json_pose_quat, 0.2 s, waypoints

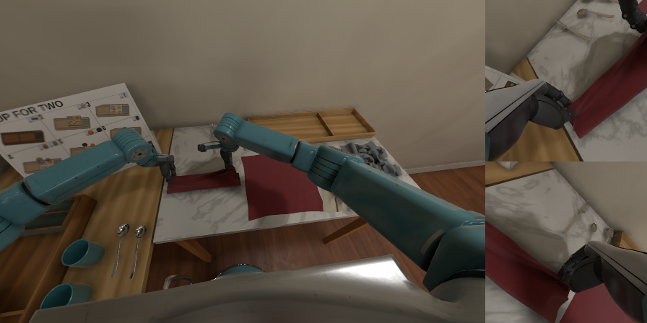R 505 0 878, -36 0 -93, 93 0 -36, 0, tips 12 48 120, 20 53 124, 4 58 125. L 477 222 874, -36 0 -93, -93 0 36, 0, tips 19 -48 121, 25 -58 126, 4 -49 121. Base. Camera 127 -9 1402, 60 -8 -79, -13 -99 0
{"right": {"position": [0.505, 0.000, 0.878], "rotation": [0.130, -0.695, -0.696, 0.129], "gripper": 0.000, "thumb": [0.012, 0.048, 0.120], "index": [0.020, 0.053, 0.124], "middle": [0.004, 0.058, 0.125]}, "left": {"position": [0.477, 0.222, 0.874], "rotation": [0.130, 0.695, -0.696, -0.128], "gripper": 0.000, "thumb": [0.019, -0.048, 0.121], "index": [0.025, -0.058, 0.126], "middle": [0.004, -0.049, 0.121]}, "base": [0.000, 0.000, 0.000]}

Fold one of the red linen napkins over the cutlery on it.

{"right": {"position": [0.510, 0.000, 0.871], "rotation": [0.133, -0.694, -0.695, 0.132], "gripper": 0.001, "thumb": [0.019, 0.070, 0.109], "index": [0.020, 0.036, 0.115], "middle": [0.005, 0.047, 0.120]}, "left": {"position": [0.480, 0.223, 0.869], "rotation": [0.133, 0.694, -0.695, -0.134], "thumb": [0.020, -0.072, 0.107], "index": [0.019, -0.036, 0.115], "middle": [0.004, -0.047, 0.120]}}
